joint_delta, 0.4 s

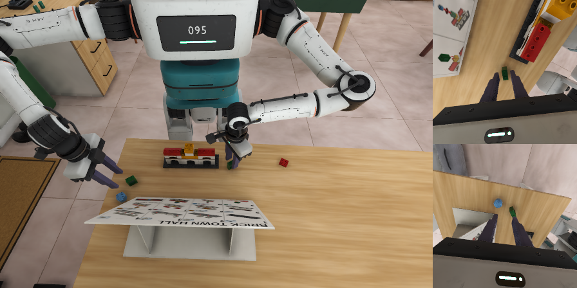R joints 103 69 -121 113 -84 63 -46, 399 -295 109, 1 20 -98, -100 7 0, 41. L joints 76 33 -103 121 69 -79 29, 322 103 49, 0 0 -100, -89 -46 0, 32. Torso joints 358. Base. Camera 706 16 741, -56 4 -83, 6 100 1

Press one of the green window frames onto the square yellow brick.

L482497489486478513498500 B500500500
